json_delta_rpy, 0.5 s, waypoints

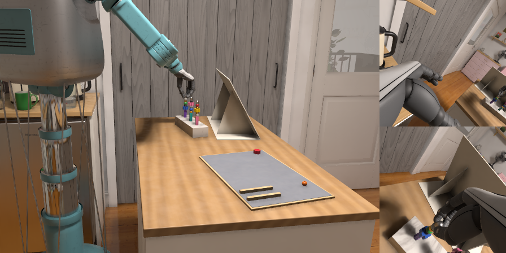R 445 -405 155, 0 1 -100, 75 -66 0, 3, tips 13 38 123, 24 57 125, 5 55 124. L 325 252 299, -8 -92 -37, -99 4 12, 96, tips 15 12 123, 21 -106 124, 4 -106 125. Base. Camera -1132 -957 463, 91 31 -27, 32 -95 2

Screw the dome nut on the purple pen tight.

{"right": {"position": {"x": 2.8, "y": 1.0, "z": 0.2}, "rotation": {"roll": -0.1, "pitch": 0.5, "yaw": -61.0}, "grip": 0.00, "thumb": {"thumb_x": 3.0, "thumb_y": 10.4, "thumb_z": -3.6}, "index": {"index_x": -2.2, "index_y": -5.8, "index_z": -1.6}, "middle": {"middle_x": 0.0, "middle_y": -4.0, "middle_z": -1.7}}, "left": {"position": {"x": 0.2, "y": 0.2, "z": -0.1}, "thumb": {"thumb_x": 0.0, "thumb_y": -0.1, "thumb_z": 0.0}}}
